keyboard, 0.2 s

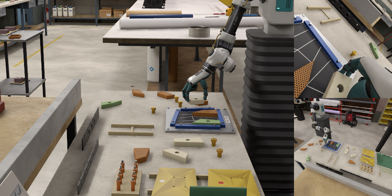R 240 616 2228, 0 100 0, -98 0 -20, 73, tips 15 1 124, 24 88 126, 6 91 125, -10 40 64, -21 39 58. Base. Camera 1473, 0 27 96, 100 -1 0

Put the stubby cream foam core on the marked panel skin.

> d35 s17 e2 x3
